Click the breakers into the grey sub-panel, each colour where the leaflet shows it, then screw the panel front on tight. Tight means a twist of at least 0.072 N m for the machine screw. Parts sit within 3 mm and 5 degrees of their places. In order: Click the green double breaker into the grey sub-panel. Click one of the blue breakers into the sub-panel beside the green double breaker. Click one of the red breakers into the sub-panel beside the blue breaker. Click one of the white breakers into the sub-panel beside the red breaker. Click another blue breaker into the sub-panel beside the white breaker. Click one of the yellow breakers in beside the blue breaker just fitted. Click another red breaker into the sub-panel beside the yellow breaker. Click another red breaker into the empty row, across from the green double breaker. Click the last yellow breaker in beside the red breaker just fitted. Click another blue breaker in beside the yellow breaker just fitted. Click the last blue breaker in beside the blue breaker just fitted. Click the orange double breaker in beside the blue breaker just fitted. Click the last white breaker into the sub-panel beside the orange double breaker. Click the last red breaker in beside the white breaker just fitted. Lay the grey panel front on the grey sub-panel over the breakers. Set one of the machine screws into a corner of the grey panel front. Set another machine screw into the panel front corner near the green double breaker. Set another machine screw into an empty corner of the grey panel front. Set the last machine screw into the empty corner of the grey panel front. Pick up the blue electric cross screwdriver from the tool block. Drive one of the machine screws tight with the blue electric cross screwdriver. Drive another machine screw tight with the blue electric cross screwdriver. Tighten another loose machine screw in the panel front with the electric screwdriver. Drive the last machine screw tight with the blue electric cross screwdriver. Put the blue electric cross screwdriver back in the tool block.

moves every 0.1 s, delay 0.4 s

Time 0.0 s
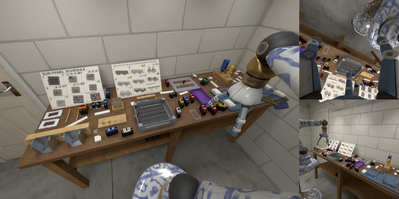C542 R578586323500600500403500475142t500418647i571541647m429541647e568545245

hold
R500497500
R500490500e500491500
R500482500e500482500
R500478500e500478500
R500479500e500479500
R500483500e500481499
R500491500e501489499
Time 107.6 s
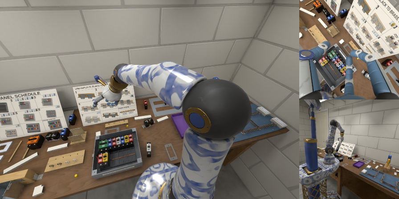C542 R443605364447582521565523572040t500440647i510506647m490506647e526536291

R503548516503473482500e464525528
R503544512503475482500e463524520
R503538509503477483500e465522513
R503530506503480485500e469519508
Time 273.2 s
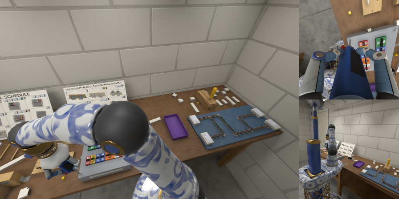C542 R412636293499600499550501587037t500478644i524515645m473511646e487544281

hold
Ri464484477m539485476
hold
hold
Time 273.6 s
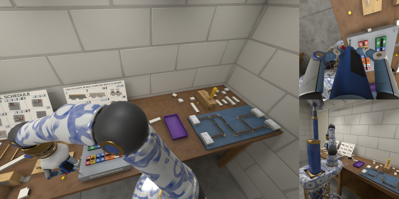C542 R412636293500600499550501587037t500478644i524515645m473511646e487544281

hold
R500504500
hold
hold
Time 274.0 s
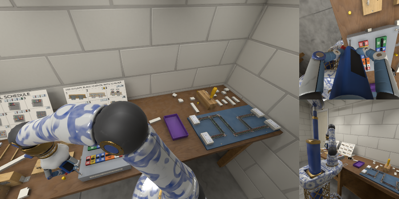C542 R412636293500600499550501587037t500478644i524515645m473511646e487544281

hold
hold
R501504501t500523488i463484477
hold
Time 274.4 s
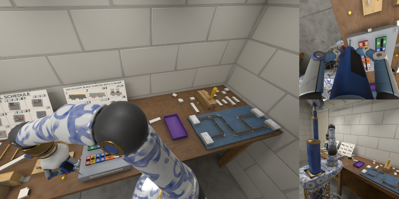C542 R412637293500600499550501587037t500478644i524515645m473512646e487545281

Rt500522488i459489477m535478476
R499504502i457492476m532475476
hold
Ri456494476m531474476
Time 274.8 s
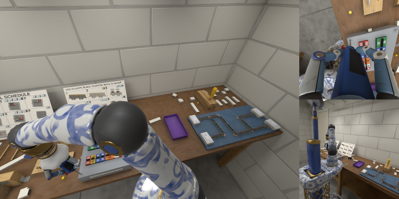C542 R412637293500600499549501587037t500478644i528511645m477516645e487545281

hold
Ri455495476m531473476
Rt501522488m530472475
Rt501521488i454496475m530471475
hold
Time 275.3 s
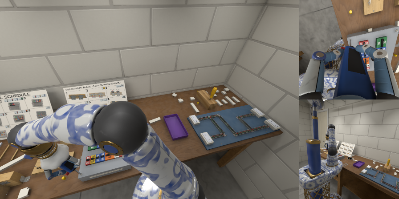C542 R412637293500600498548501588037t500478644i529510645m478516645e487545281

Rt501521488i454497475m530471475
hold
R500503501500498501500t501521489i453498475m530470475
R500503501500493500500t501521488m530469474
R500501501500491500500t501521488i453498474
R500500501500491500500t501521488m531471474
R500496501500495500500t501521488
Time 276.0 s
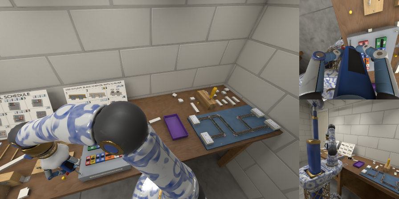C542 R412637293500600498547501588037t500478644i529511645m478515645e487545281

R501493500t501521488
R501489500t501522489
R502486499t501522489
R502485499t500524487i466479477m537483476
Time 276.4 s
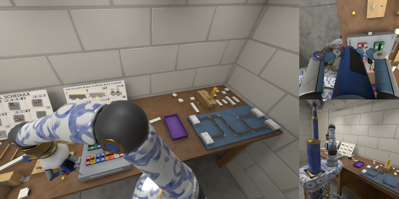C542 R412636293500600499532501595037t500478644i525515645m474511645e487545282

hold
hold
hold
R497499511500502500500
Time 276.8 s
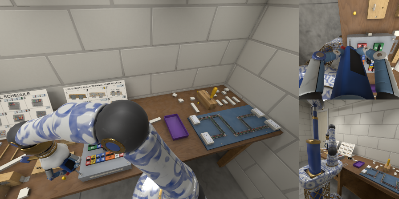C542 R413636293501600498531501595036t500479645i525516646m473508646e489544281

R495497522500503500500
R493495535500504499500
R490494545500505499500
R488495550500506500500
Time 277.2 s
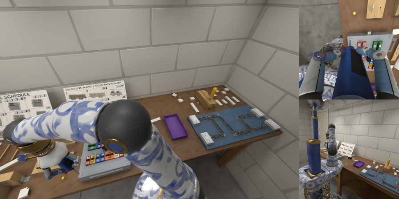C542 R412632293500600498533501594036t500479644i525514646m474509645e489544282

R488496551500506500500
R489496551500507500500
R489496550500507500500
R490498547501506500500
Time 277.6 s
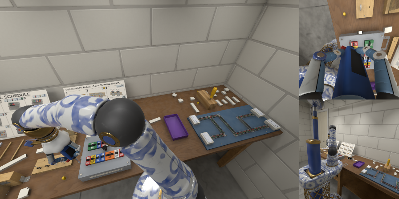C542 R408630309501600498539501592035t500479644i526514646m474509645e483549289

R491502543501505500500i464481477
R494508530
R496511517
R498507507
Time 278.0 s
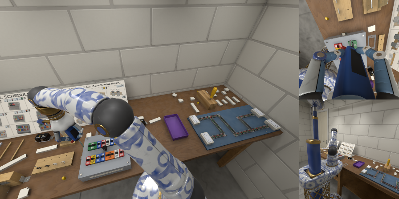C542 R403629331501600497548502588035t500479644i526514646m474509645e475560299

hold
hold
hold
hold
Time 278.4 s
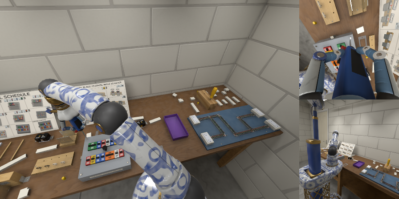C542 R401633342501600497551502586035t500479644i525514646m474509645e471568304

R498500497501500499500
R496502495502500499500
R496501495
hold
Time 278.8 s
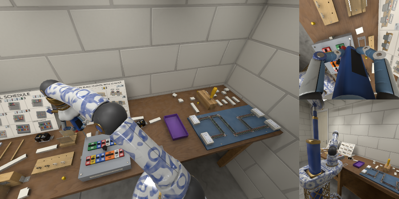C542 R401633343501600498551501586035t500479644i525514646m474509645e471567304

hold
hold
R501500501t500522487i464482477
R501502501
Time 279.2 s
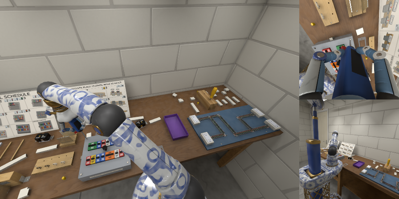C542 R399634341502600500551499586035t500479644i525514646m474509645e470568303

R501504501
R500505500
R500505500
R501506500
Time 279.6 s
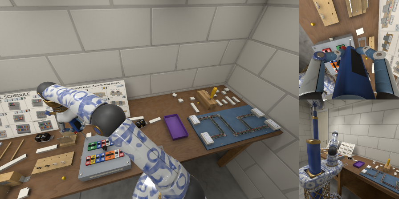C542 R399634342502600500551499586035t500479644i525514646m474509645e470568303

hold
R500506500500500499500
hold
R500506500
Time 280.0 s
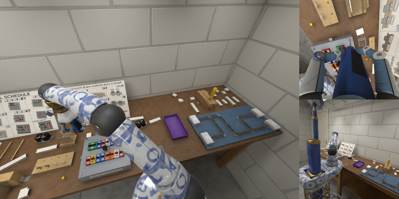C542 R399636342502600500551499586035t500480644i525514645m474509645e470568303

R500506500
hold
hold
R501506500
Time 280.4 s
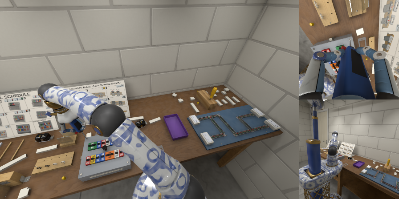C542 R399636342502600500551499586035t500480644i525514645m474509645e470568303

hold
hold
hold
hold
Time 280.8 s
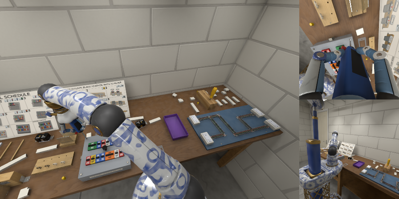C542 R399636342502600500551499586035t500480644i525514645m474509645e470568303

hold
hold
R500506500
hold
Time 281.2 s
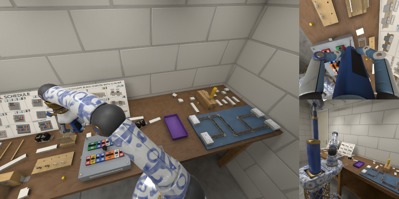C542 R399636342502600500551499586035t500480644i525514645m474509645e470568303

hold
hold
Ri464482477m537486477
hold
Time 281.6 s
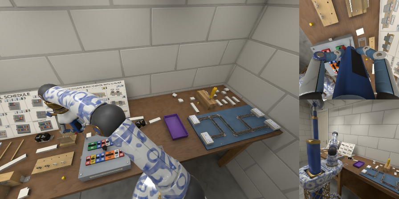C542 R399636341502600500551499586035t500480644i525514645m474509645e470568303

hold
hold
hold
R500505501
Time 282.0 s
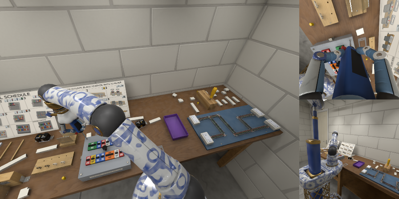C542 R399636341502600500551499586035t500480644i525514645m474509645e470568303

hold
hold
hold
R500505500
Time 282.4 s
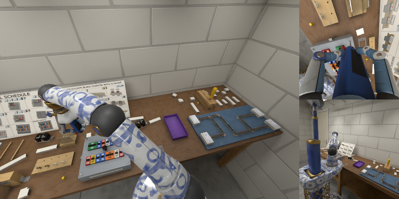C542 R399636342502600500551499586035t500480644i525514645m474509645e469568303

hold
hold
R500505500t500521488i463484476
hold
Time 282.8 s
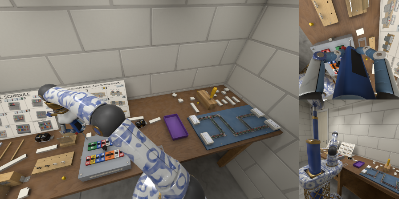C542 R399636342502600500550499586035t500480644i526514645m474509645e469568303

Ri460486476m534483477
Ri458489476m532480478
R499505501i457491476m531478478
Ri456492476m530476478
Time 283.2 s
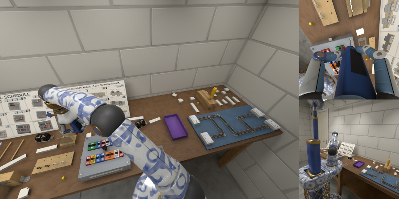C542 R399637341502600500550499587035t500480643i529511645m477513645e469568303

hold
Ri455494476m530475478
hold
Rt501520489i455495475m529474477
hold
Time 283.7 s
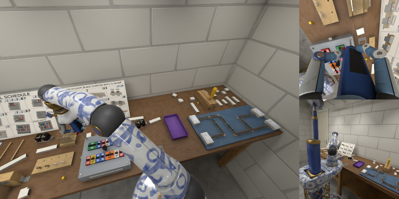C542 R399637341503600500549498587035t500480643i530510645m478514645e469568303

Rt501520489i454496475m529473477
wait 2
R500504500499497500500t501519489i453497474m529472476
R500504500499491500500t501519489
R501502500500488500500t501519489i453497474m529472476
R501501499500488500500t501520489
R501498499500493500500t501520489m531476476
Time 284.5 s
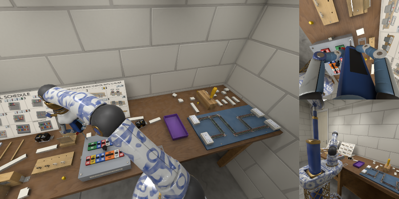C542 R399637341503600500546499589035t500480643i529511645m477512645e469568303

R501494499t501520489
R502490499
R502487499
R502486499500502500500t500522488i466479477m537486477
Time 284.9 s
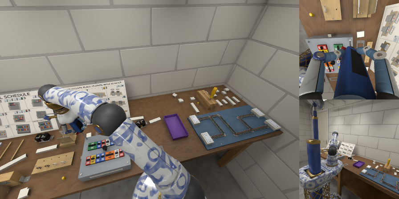C542 R399636341502600501529499596035t500480643i525515645m474508645e471568303

hold
hold
hold
R508500507500503499500
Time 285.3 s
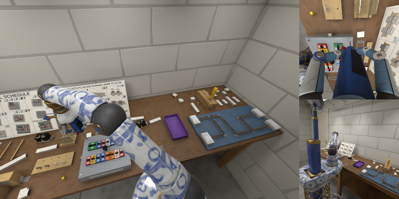C542 R400636341503600500528499596035t500480644i525515646m473508645e471568303

R520497515500504500500
R533495523500507500500
R540496529500509500500
R543496531499510500500
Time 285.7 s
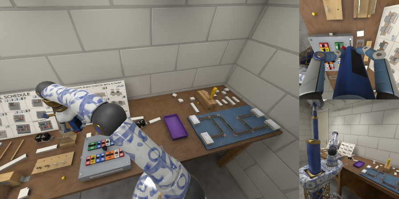C542 R401633342503600500531499595035t500480644i525514645m474508645e472567303

R544496531500511500500
R545497532500512500500
R544498532500513499500
R544497532500514499500
